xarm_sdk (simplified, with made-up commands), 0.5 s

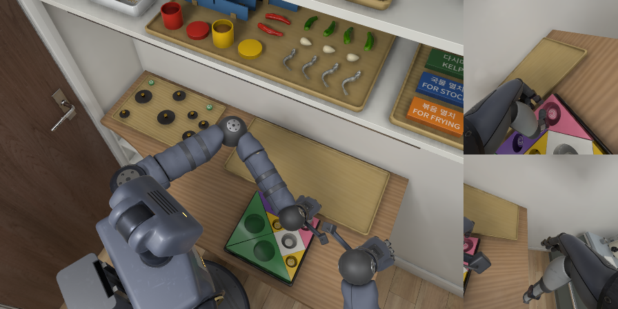R 492 -260 1077, 0 0 -100, 100 0 0, 96, tips 15 -12 123, 21 106 124, 4 106 125, -13 107 122, -28 104 102. L 507 -58 891, 0 0 -100, -97 -26 0, 6, tips 19 -36 109, 15 -71 129, 6 -43 74, -10 -40 66, -22 -39 59. Base. Camera 91 -295 2043, 26 44 -86, 84 -55 -3
right.set_servo_cartesian([491.6, -260.1, 1077.0, -180.0, 0.0, 90.0])
right.set_gripper_position(850)
right.move_thumb(15.0, -12.1, 123.1)
right.move_index(21.1, 105.7, 124.2)
right.move_middle(4.0, 106.3, 125.3)
right.move_ring(-12.5, 106.7, 121.6)
right.move_little(-28.2, 104.4, 102.2)
left.set_servo_cartesian([507.4, -58.0, 890.6, -179.9, 0.0, -75.0])
left.set_gripper_position(55)
left.move_thumb(19.0, -36.2, 108.9)
left.move_index(14.6, -71.2, 128.8)
left.move_middle(6.3, -43.5, 74.3)
left.move_ring(-9.8, -40.1, 66.2)
left.move_little(-22.4, -39.0, 59.2)
base.move(0.0, 0.0, 0.0)

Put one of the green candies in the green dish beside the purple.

right.set_servo_cartesian([491.7, -260.2, 1076.9, -180.0, 0.0, 90.0])
right.move_thumb(14.9, -12.0, 123.1)
left.set_servo_cartesian([507.4, -58.0, 890.5, -179.9, 0.0, -75.0])
left.set_gripper_position(635)
left.move_thumb(15.1, 12.7, 123.3)
left.move_index(14.7, -105.2, 123.8)
left.move_middle(6.1, -43.1, 74.9)
left.move_ring(-10.0, -39.9, 65.7)
left.move_little(-21.6, -39.0, 59.3)
